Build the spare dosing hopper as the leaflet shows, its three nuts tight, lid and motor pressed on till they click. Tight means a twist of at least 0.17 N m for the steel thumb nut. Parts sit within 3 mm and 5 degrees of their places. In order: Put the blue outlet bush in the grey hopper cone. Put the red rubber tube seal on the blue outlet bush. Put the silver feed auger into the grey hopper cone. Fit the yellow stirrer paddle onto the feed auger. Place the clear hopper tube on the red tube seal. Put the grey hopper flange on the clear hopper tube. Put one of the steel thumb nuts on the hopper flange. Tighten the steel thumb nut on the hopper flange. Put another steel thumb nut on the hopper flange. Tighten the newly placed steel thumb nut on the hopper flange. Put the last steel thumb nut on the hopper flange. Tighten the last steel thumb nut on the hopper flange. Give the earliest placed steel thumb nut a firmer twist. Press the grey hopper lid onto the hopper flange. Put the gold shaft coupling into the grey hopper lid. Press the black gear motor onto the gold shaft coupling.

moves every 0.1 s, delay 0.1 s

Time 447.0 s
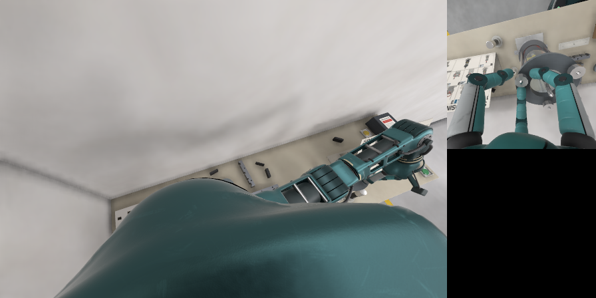C562 R634650301500600500407500538034t500475652i522513652m479512652e560605278 E480562

R500499500t500499500i501500500m498501500
R500497500500498500500
R500497500500487500500
R499499500500476500500
R499500499500470500500
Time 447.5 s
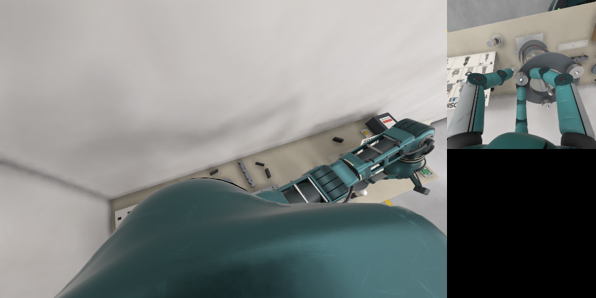C562 R634649301500600500405500531036t500474652i523513652m477513652e559606277 E480562

R500500500501471500500
R501500499501481500500
hold
R500500500500499500500
hold
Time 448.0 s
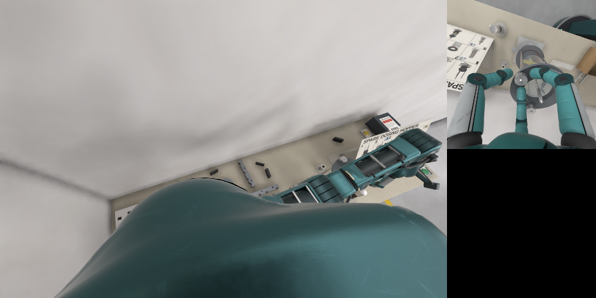C562 R634649301500600500400500492036t500474652i523513652m477513652e558610273 E480562

hold
hold
R500502500t500505500i496498500m503498500
R500503500
Rt500505500i496498500
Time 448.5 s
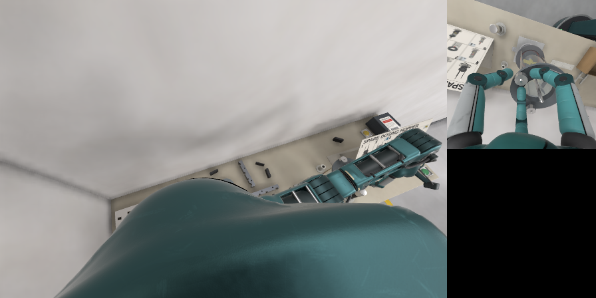C562 R634649301500600500400500492034t500475652i522513652m477513652e559610273 E480562

R499501500t500505500i496498500m503498500
Rt500504500i496498500m503498500
Rt500502500i496498500m503498500
Rt500499500i496498500m503498501
Ri499500500m501499501
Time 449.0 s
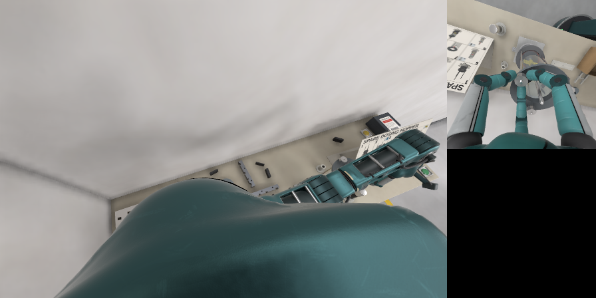C562 R634650301500600500400500492023t500481653i516509653m482510652e558610273 E480562

Rt500513494i486492492m513492493
Rt500524488i474485482m526485482
Rt500524487i474485481m526485481
Rt500524486i473484480m527484480
Rt500526485i470482477m529483478
Rt500529482i467481473m532481474
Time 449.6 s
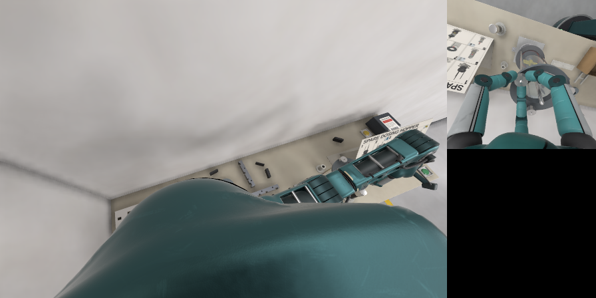C562 R634650301500600500400500492018t500483652i514508652m484509651e558610273 E480562

Rt500530481i466480471m533480472
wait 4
R499498500
hold
hold
R499498500500515500500
R499498500500529500500
R499498500500535500500
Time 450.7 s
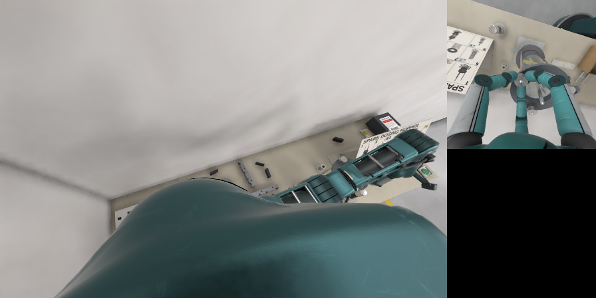C562 R634650301500600500400500500017t500483652i514508651m484509651e558610274 E480562

R499498500500534500500
R499498500500522500500
hold
hold
hold
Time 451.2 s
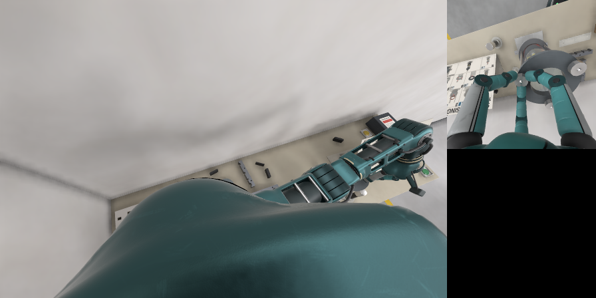C562 R633650301500600500410500543018t500483652i514508651m484509651e560604278 E480562

R499498500500520500500
R499498500500539500500i467480472m533480472
R500498500499533500500
R500498500499515500500
hold
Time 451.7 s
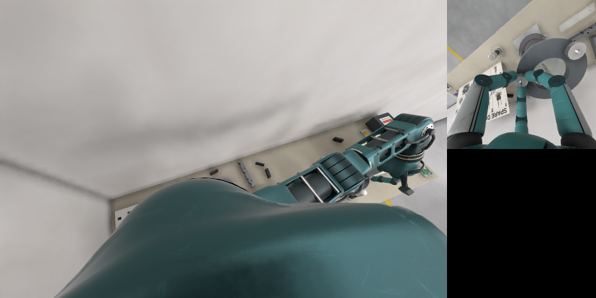C562 R633650301500600500431500573018t500483652i514508651m484509651e564594282 E480562

Ri468480473m534479472
Rt500527484i471482477m532481475
Rt500513494i485491491m516490491
Rt500499500i499500500m500500501
R501498500t500499500i501500500m499500500
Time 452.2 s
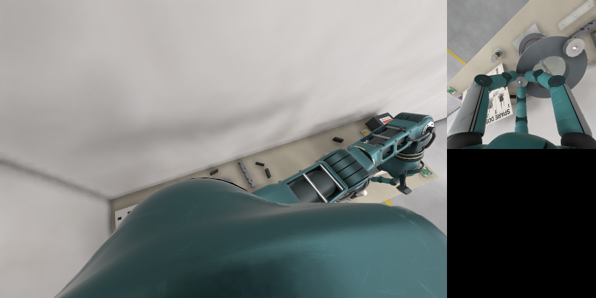C562 R633650301500600499434500575019t500482652i514508651m483510652e564593283 E480562

Rt500499499i501501499m499500499
Rt500499499i501500499m499501499
Rt500497500i502501499m498501499
Rt500494501i506503500m495503500
Ri507504501m496502501
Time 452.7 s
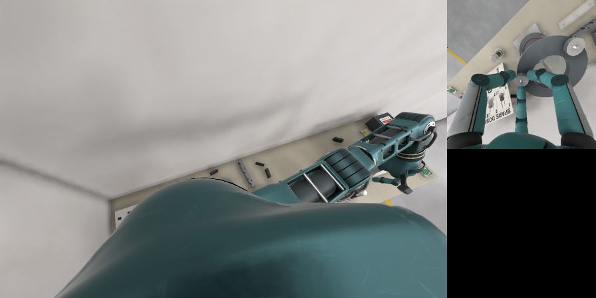C562 R634650301500600500434500575026t500479652i518510652m480511651e564593283 E480562

Ri505503501m498501501
Ri502501500
Rt500499500
hold
R499499500
R499497500
R500497500
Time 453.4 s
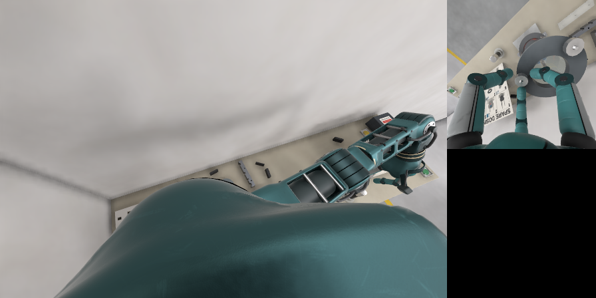C562 R634650301500600500434500575036t500474652i523513652m477513652e564593283 E480562

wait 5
R500500500
hold
hold
R500500500501483500500
R500500500501466500500
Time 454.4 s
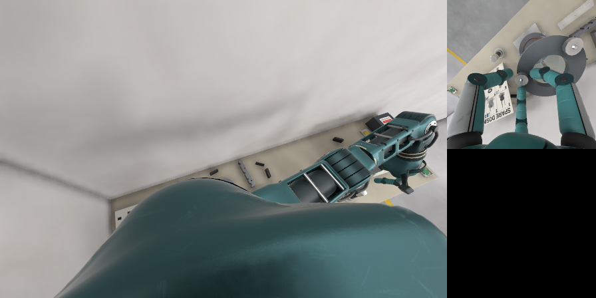C562 R634649301500600500434500575036t500474652i523513652m477513652e564592283 E480562

R499501499500459500500
R499500499500458499500
R499500499500458500500
R500500500500461500500
R501500500500475500500
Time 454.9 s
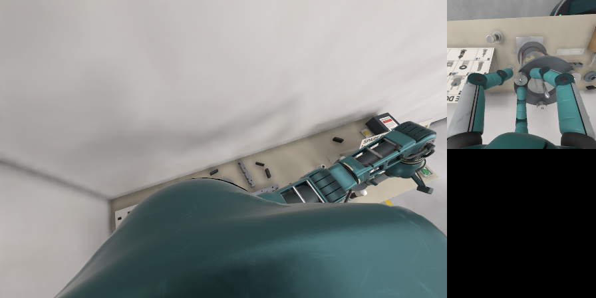C562 R634649301500600500401500515036t500474652i523513652m477513652e559608276 E480562

hold
R500500500501498500500
hold
hold
R500501500t500503500i499499500m502499500
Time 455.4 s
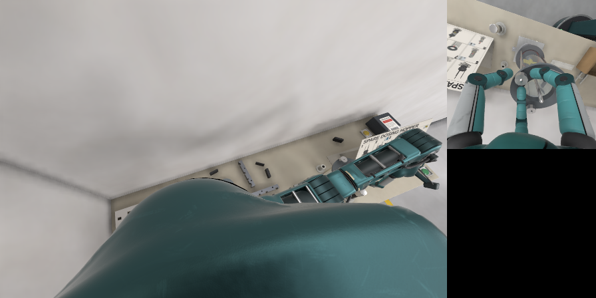C562 R634649301500600500400500492036t500474652i523513652m477513652e559610273 E480562

R500503500t500505500i497498500m504498500
Rt500505500m504497500
Rt500505500i497498501m504497500
Rt500505500i497498500m504497500
Rt500505500i496498500m504497500
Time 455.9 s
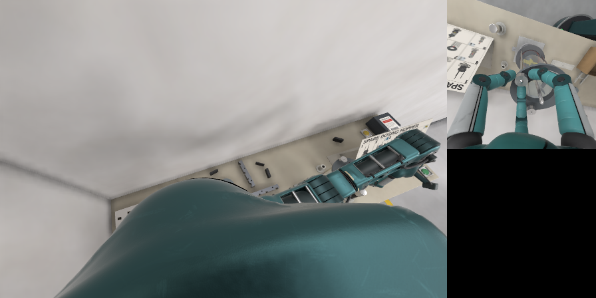C562 R634650301500600500400500492026t500480652i520511653m482510653e558610273 E480562

Rt500499500i496497500m501500500
Rt500499499i496498500
Rt500507497i494497497m508495496
Rt500520491i480488487m523487486
Rt500525487i474485481m530483480
Rt500525487i473484481m530483479
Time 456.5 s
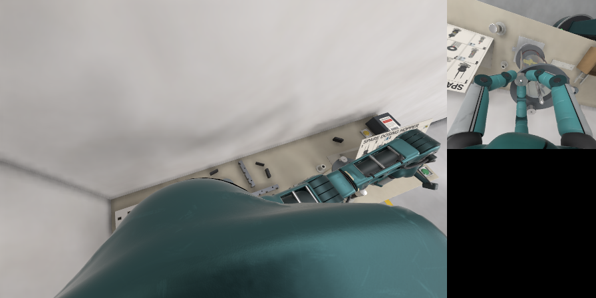C562 R634650301500600500400500492019t500482652i515509652m484509652e558610273 E480562

Rt500526484i470483477m533481475
Rt500529482i467481474m535480472
Rt500530481i466480472m537479470
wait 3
R499499499
hold
hold
R499499499500514500500
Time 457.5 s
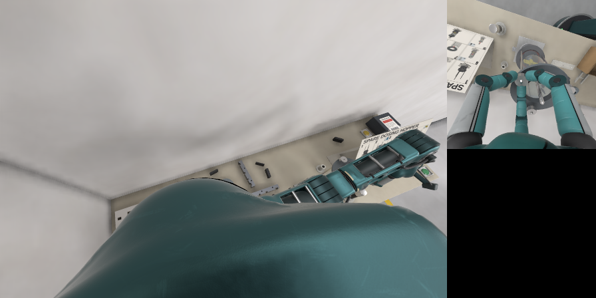C562 R634650301500600500400500493018t500483652i515508651m485509652e558610273 E480562

R499499499500529500500
R499499499499535500500
R499499499499533500500
R499498499499522500500
hold
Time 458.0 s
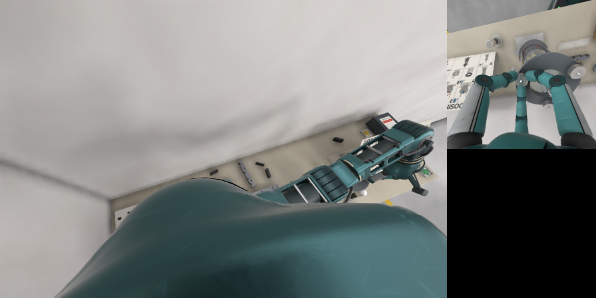C562 R634650301500600500408500540017t500483652i514508651m485509652e560605277 E480562

R499498499500502500500
hold
R499499499500504500500
R499499499500520500500
R499499499500537500500
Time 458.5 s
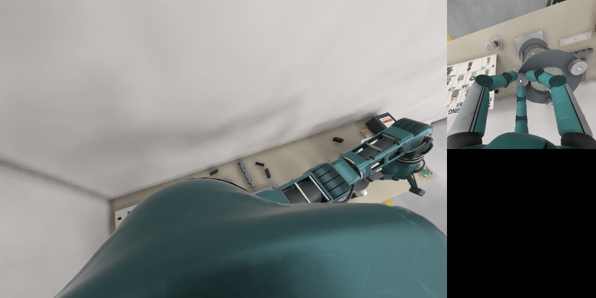C562 R634650301500600500412500547017t500484652i514508651m485509652e560604278 E480562

R499498499500533500500t500530480i467481473m537480470
R499498499499516500500m537480470
Rm537480470
Rt500530481i466481473m537480470
Rt500527483i469483476m534482473
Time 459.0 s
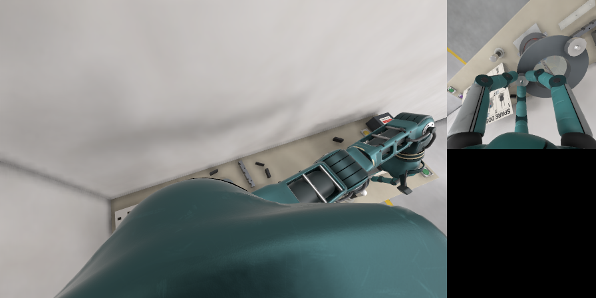C562 R634650301500600500433500574017t500484651i515508651m485509652e564593282 E480562

Rt500513494i484491492m517491491
Rt500499500i500500501m501500500
Ri501500500m499500500
Rt500499499i501501499m499500499
Rt500499499i501501499m500500499
Rt500497499i503502499m498501499
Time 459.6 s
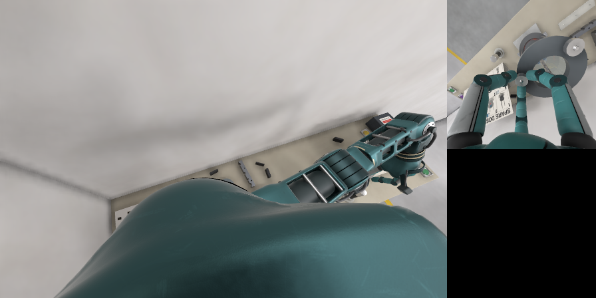C562 R634650301500600500434500575023t500481652i516509652m482511653e564593282 E480562

Rt500493500i506503500m495503499
Rt500494501i505503501
Rm497502500
hold
hold
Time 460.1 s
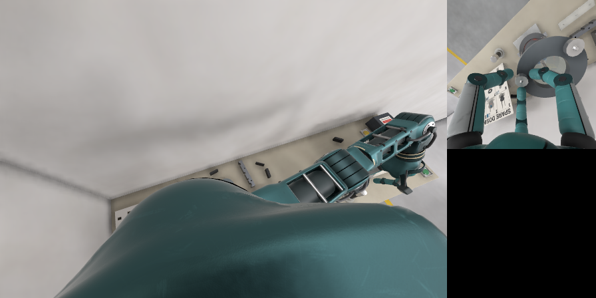C562 R634650301500600499434500575035t500474652i522513652m477513652e564593283 E480562

hold
R500499500
R500497500t500499500
hold
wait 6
R500501501501483500500
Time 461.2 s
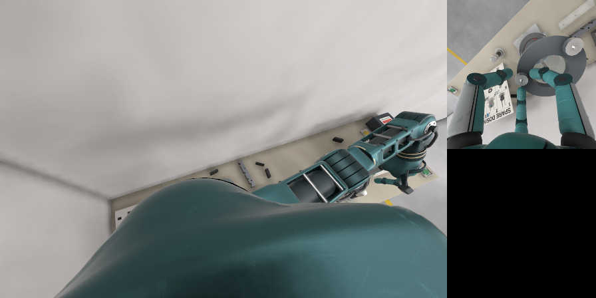C562 R634649301500600499434500575036t500473652i522513652m477513652e564593283 E480562

R500501501501466500500
R499501499500459500500
R500499499500458500500
R500500499500458500500
R500500499500461500500
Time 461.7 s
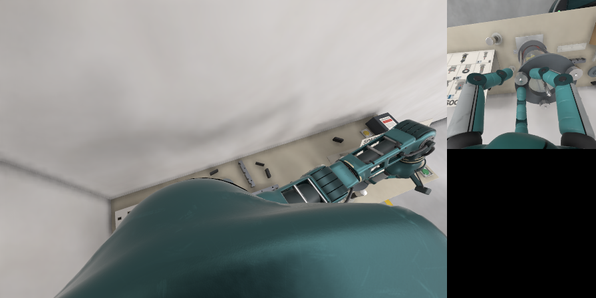C562 R634649301500600500402500522036t500473652i522513652m477513652e560606277 E480562

R500500499500475499500
hold
hold
hold
R500502500500500501500t500504500i496498500m503498500
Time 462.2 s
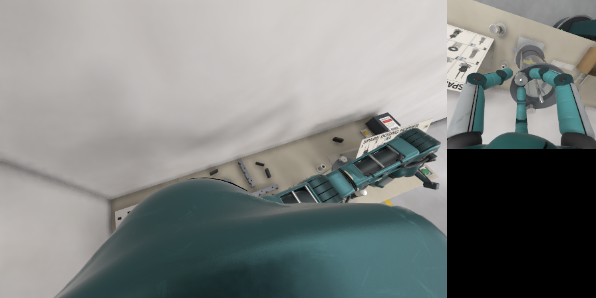C562 R634649301501600500400501492036t500473652i522513652m477513652e558610273 E480562

R500503500
Rt500504500i496498500
Rt500504500i496498500m503498500
Rt500504500i496498500m503498500
Rt500504500i496498500m503498500
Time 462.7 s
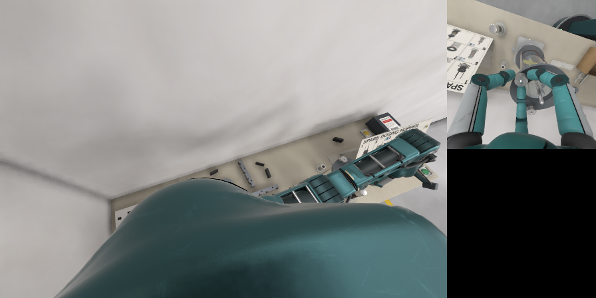C562 R634650301500600500400500492025t500479652i517510652m481511652e558610273 E480562

Rt500502500i495497500m503498500
Rt500499500i500500499m501499501
Rt500512495i485492492m513492493
Rt500523488i472484480m527484482
Rt500531480i464479469m535480470
Rt500529481i465480470m535480471
Ri466481472
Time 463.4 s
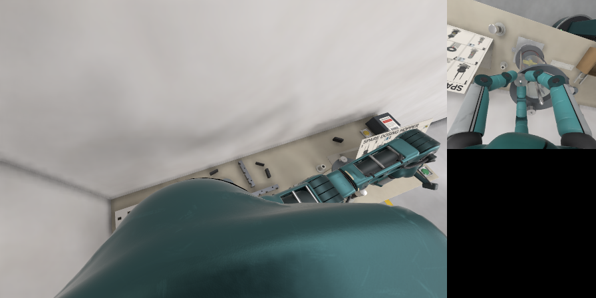C562 R634650301500600500400500492018t500483652i513508651m484510652e558610273 E480562

Rt500528482
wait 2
R499499501500514500500
R499499501500529500500
R500499501500536499500
R500499501500534499500
